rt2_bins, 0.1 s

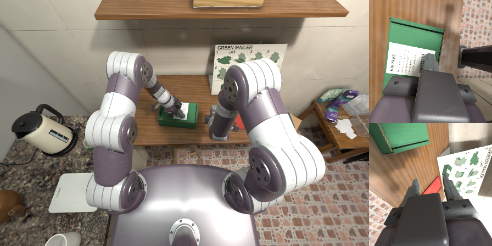R 431 -145 153, 78 -8 -62, 62 -7 78, 60. L 456 13 92, -7 -50 -86, -99 11 2, 0. Base. Head 0 60. Camera 8 0 793, 50 0 -87, 0 -100 0

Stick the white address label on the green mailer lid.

0 128 128 128 128 128 128 91 128 128 134 128 128 128 255 128 128 128 128 128
